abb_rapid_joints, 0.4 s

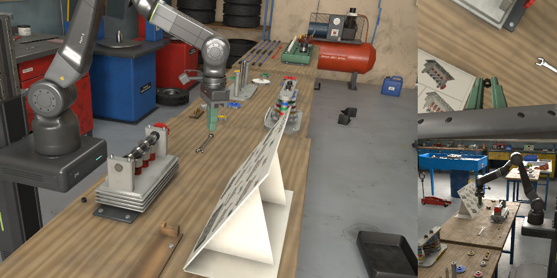R joints -12 34 81 0 65 -21, 569 46 987, 0 0 -100, -56 83 0, 12. Torso joints 445. Base. Camera 840 -980 1400, -24 89 -40, 96 28 5
MoveAbsJ [-12.4,34.1,81.0,0.0,64.6,-21.5], vmax, fine, tool0;
g_MoveTo 12.1;
Set_torso [445.3];
Set_base [0.0,0.0,0.0];

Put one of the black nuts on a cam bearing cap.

MoveAbsJ [-12.2,29.2,87.1,0.2,63.5,-52.0], vmax, fine, tool0;
g_MoveTo 0.3;
Set_base [0.1,0.1,0.0];
